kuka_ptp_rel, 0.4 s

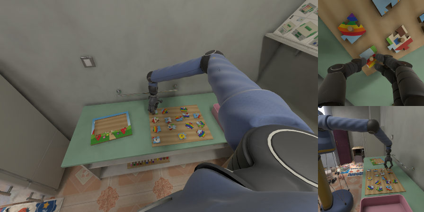R joints 82 43 -112 76 -61 0 5, 833 -414 45, 0 0 -100, -50 87 0, 21, tips 0 -23 176, 15 21 178, -15 21 178. Torso joints 825. Base. Head -31 45. Camera 128 -49 902, 60 -36 -71, -51 -86 0

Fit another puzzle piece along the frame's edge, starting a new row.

PTP_REL {A1 -0.38, A2 -0.20, A3 0.00, A4 -0.33, A5 0.31, A6 -0.09, A7 -0.09}
GRIP(5.1)
SET_thumb({thumb_x 0.0, thumb_y 6.2, thumb_z 0.0})
SET_index({index_x 0.0, index_y -7.1, index_z 0.1})
SET_middle({middle_x 0.0, middle_y -7.2, middle_z 0.1})
